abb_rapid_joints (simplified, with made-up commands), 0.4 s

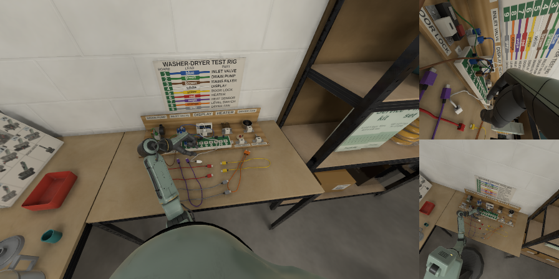R joints -13 22 108 -62 -100 -5, 607 -92 922, -23 -70 -68, 90 -42 13, 15, tips 19 32 148, 21 80 150, 8 53 90, -13 49 80. Torso joints 535. Base. Head -17 46. Camera 107 -23 1516, 67 -20 -72, -29 -96 0
MoveAbsJ [-13.2,22.2,107.6,-62.1,-100.2,-4.7], v10, fine, tool0;
g_MoveTo 14.7;
Set_thumb [19.4,32.3,148.1];
Set_index [20.6,79.6,149.9];
Set_middle [8.1,52.7,89.8];
Set_ring [-13.5,48.6,79.9];
Set_torso [534.7];
Set_base [0.0,0.0,0.0];
Set_head [-17.0,45.8];

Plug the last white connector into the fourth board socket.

MoveAbsJ [-14.9,18.4,104.2,-62.3,-97.6,-8.2], v150, fine, tool0;
g_MoveTo 15.2;
Set_thumb [19.5,32.1,148.2];
Set_index [20.0,80.1,149.9];
Set_middle [8.1,52.7,89.7];
Set_ring [-13.5,48.6,80.0];
